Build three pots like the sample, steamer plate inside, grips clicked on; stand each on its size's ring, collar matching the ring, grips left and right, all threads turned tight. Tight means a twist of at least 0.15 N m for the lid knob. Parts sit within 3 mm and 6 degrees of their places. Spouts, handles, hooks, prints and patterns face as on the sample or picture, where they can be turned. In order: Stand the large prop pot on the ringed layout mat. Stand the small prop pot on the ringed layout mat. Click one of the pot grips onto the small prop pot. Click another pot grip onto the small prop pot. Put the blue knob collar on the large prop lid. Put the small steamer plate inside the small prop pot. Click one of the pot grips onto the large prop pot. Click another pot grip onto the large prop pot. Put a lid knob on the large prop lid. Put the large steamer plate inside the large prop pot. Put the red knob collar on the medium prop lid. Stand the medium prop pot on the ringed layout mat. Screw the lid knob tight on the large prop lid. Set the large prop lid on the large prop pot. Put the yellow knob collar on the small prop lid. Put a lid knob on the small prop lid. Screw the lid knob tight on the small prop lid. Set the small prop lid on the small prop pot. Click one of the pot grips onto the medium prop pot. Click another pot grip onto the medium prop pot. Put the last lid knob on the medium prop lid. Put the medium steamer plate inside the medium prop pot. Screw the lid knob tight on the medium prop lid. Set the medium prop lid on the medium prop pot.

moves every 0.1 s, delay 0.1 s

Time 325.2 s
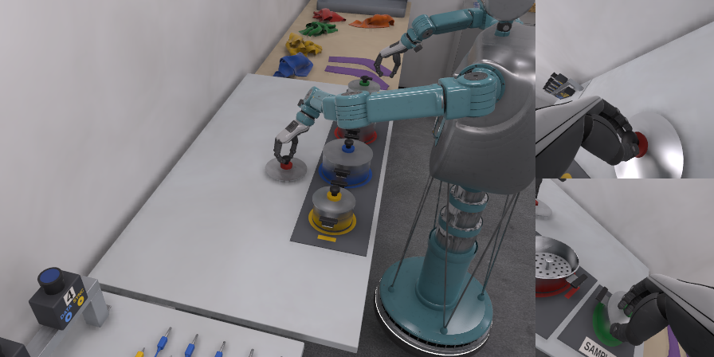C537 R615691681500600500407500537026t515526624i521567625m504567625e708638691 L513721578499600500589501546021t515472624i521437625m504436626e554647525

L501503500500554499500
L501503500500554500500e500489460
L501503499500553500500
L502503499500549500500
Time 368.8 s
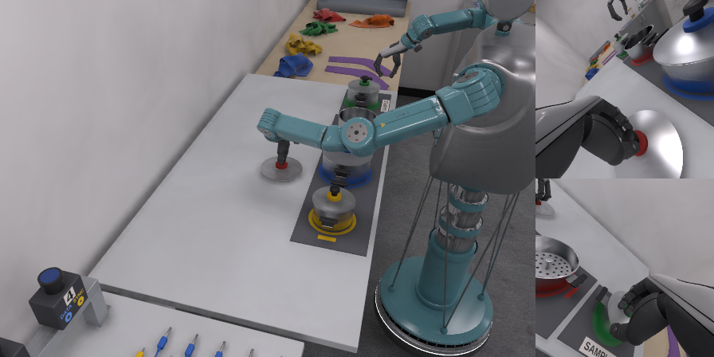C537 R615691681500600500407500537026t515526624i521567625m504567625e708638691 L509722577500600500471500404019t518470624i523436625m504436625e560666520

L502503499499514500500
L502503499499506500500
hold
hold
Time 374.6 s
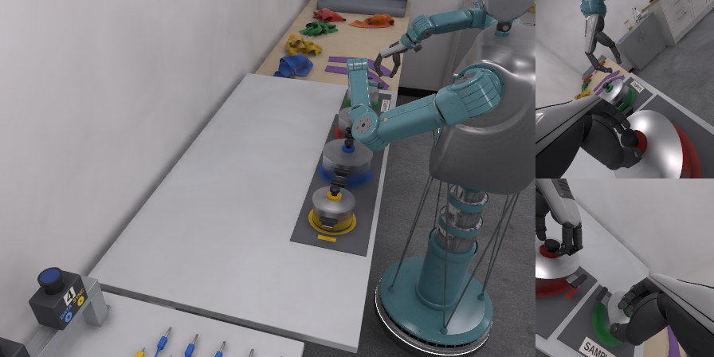C537 R615691681500600500407500537026t515526624i521567625m504567625e708638691 L583704636501600502472502404038t516480624i521427625m504426625e574676545

L500486500500499500500t500509500i500491500m500491500
L500473499t500512500i500488500m500488500
L500461498500499500500
L499452497499498500500i500495500
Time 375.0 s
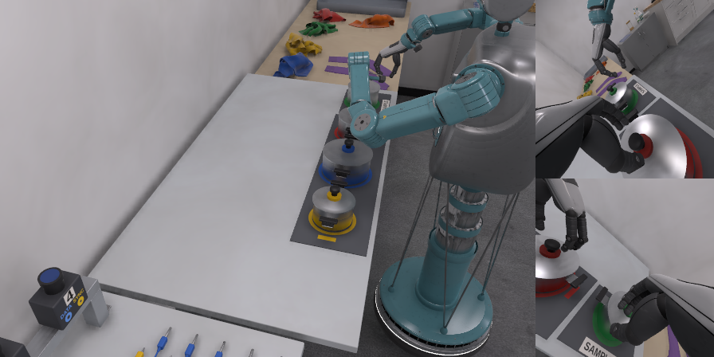C537 R615691681500600500407500537026t515526624i521567625m504567625e708638691 L583696636501600502473502404058t515489624i521417625m504416625e573674546

L497447495499498500500
L496446490499498500500t500501500
L494449485500498500500e483469498
L491463479500498500500e480473486
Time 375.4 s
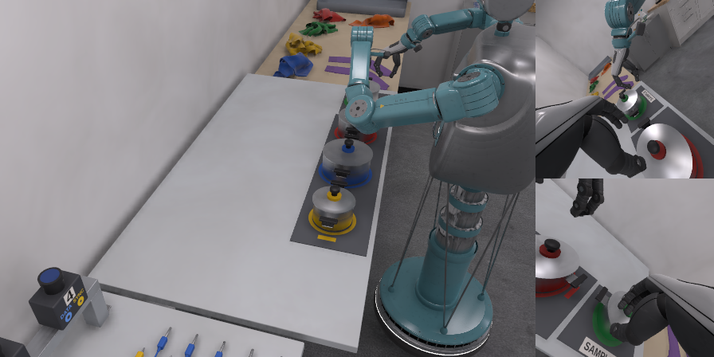C537 R615691681500600500407500537026t515526624i521567625m504567625e708638691 L581674633500600501476501403064t515492624i521414625m504414625e568664549

L488480473
L486501468499498500500m500500501
L485517467
L487528469500498500500
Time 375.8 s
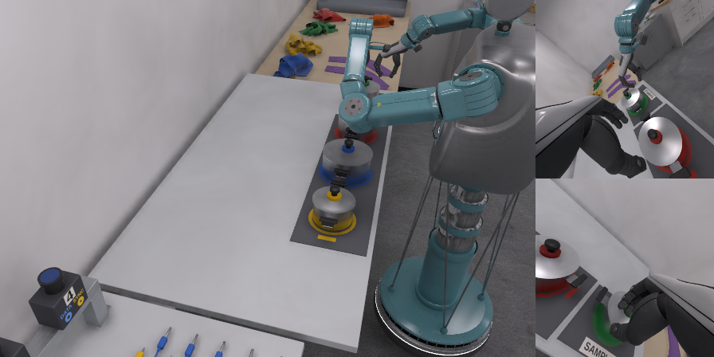C537 R615692681500600500407500537026t515526624i521567625m504567625e708638691 L576668621500600500479500402064t515493624i521414625m504413625e562659541

L489531473
L492526482499499500500
L495517490
L498508496
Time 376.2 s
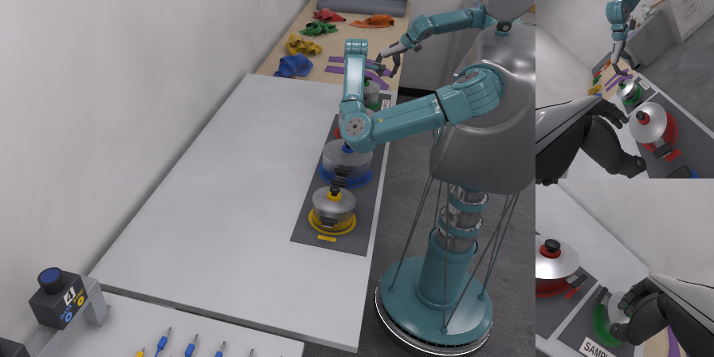C537 R615691681500600500407500537026t515526624i521567625m504567625e708638691 L572679611500600500480500402064t515493624i521414625m504414626e561667527

hold
hold
hold
hold
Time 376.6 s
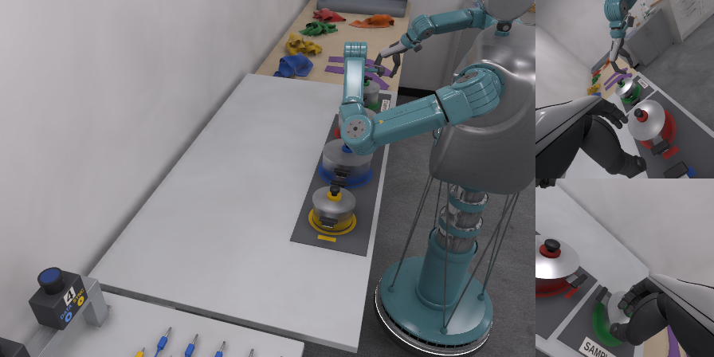C537 R615691681500600500407500537026t515526624i521567625m504567625e708638691 L572680611500600500480500402064t515493624i521414625m504414626e562668525

hold
hold
hold
hold
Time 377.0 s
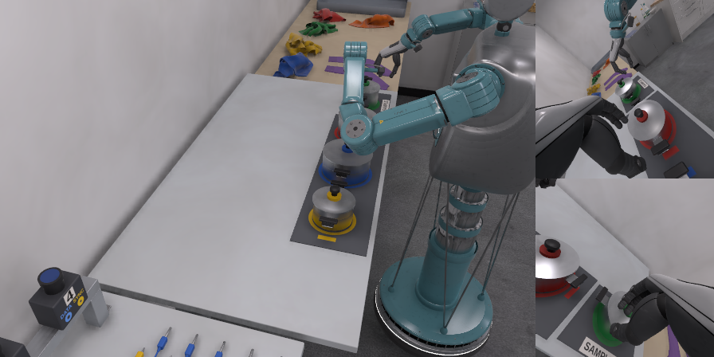C537 R615691681500600500407500537026t515526624i521567625m504567625e708638691 L572680611500600500480500402064t515493624i521414625m504414626e562667526

done
